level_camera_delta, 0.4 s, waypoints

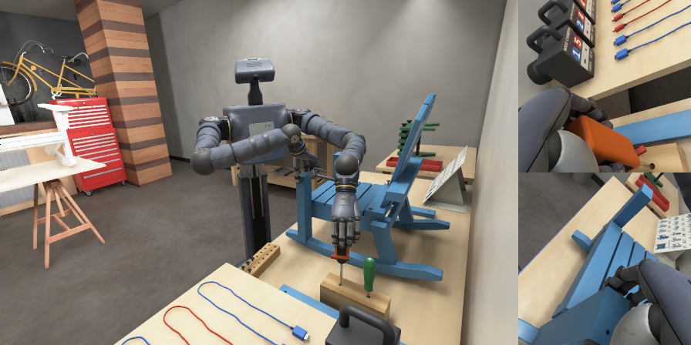R 152 340 969, 0 100 0, 62 0 78, 57, tips 15 11 124, 21 83 125, 4 83 125, -13 76 122, -27 77 109. L 204 428 656, 0 100 -1, 34 0 94, 36, tips 15 -21 124, 21 -72 126, 4 -72 126, -12 -72 122, -28 -68 109. Base. Camera 664, -2 30 95, 100 7 0

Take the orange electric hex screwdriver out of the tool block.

R500500500500500500485t501518498i499488499m500492499r500500500l500500500 L529438535500512500485t501472492i499516496m500509498r500504499l500500500 B500500500
